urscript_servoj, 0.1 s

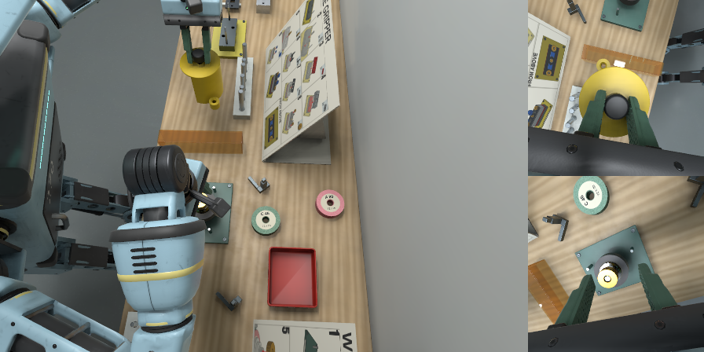R joints 106 41 -64 127 -91 106 107, 409 -154 163, 16 6 -99, -41 -90 -12, 56. L joints 115 43 -61 104 111 -102 147, 450 159 253, -7 -34 -94, -98 20 0, 27. Torso joints 429. Camera 480 -383 777, 10 40 -91, 98 -18 3
servoj([1.8478, 0.7185, -1.1125, 2.2127, -1.5969, 1.8466, 1.8751]) # right
rq_move(126) # right
servoj([2.0000, 0.7436, -1.0680, 1.8228, 1.9330, -1.7715, 2.5640]) # left
rq_move(193) # left
set_torso([0.429])

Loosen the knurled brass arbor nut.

servoj([1.9181, 0.6453, -1.2458, 2.1464, -1.5367, 1.8103, 2.0332]) # right
servoj([2.0009, 0.7434, -1.0672, 1.8223, 1.9330, -1.7711, 2.5640]) # left
rq_move(255) # left
